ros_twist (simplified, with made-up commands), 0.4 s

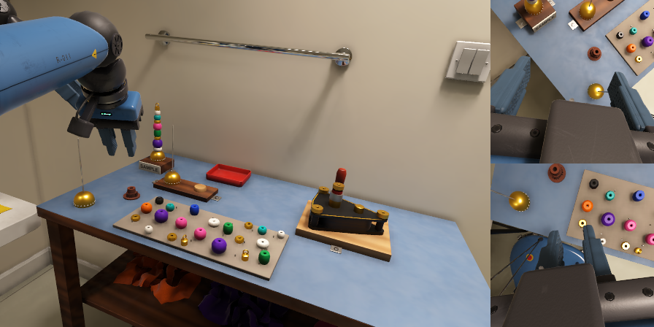R 367 -105 188, 42 22 -88, 48 -88 1, 26. L 464 120 238, 45 -45 -77, -70 -71 0, 94. Camera -67 -547 399, 86 35 -36, 41 -91 10

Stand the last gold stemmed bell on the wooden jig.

right_twist: {linear: {x: -0.018, y: 0.230, z: -0.045}, angular: {x: 0.20, y: -0.30, z: 0.36}}
right_gripper: {position: 0.026}
left_twist: {linear: {x: 0.000, y: 0.000, z: 0.000}, angular: {x: 0.00, y: 0.00, z: 0.00}}
left_gripper: {position: 0.094}
